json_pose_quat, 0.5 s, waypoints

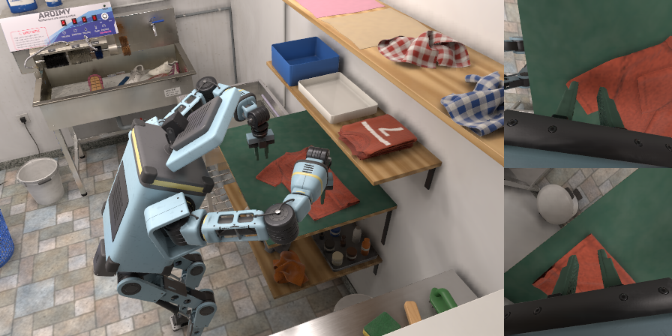R 583 -202 988, 2 -1 -100, -93 37 -3, 31. L 487 147 977, 3 0 -100, 99 -10 3, 30. Base. Camera 45 -1214 2092, 21 74 -64, 95 -32 -5
{"right": {"position": [0.583, -0.202, 0.988], "rotation": [0.006, -0.560, 0.828, -0.012], "gripper": 0.031}, "left": {"position": [0.487, 0.147, 0.977], "rotation": [0.010, 0.741, 0.671, 0.011], "gripper": 0.030}, "base": [0.000, 0.000, 0.000]}

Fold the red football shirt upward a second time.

{"right": {"position": [0.578, -0.196, 0.958], "rotation": [0.011, -0.665, 0.746, -0.019]}, "left": {"position": [0.466, 0.118, 0.953], "rotation": [0.014, 0.572, 0.820, 0.020]}}
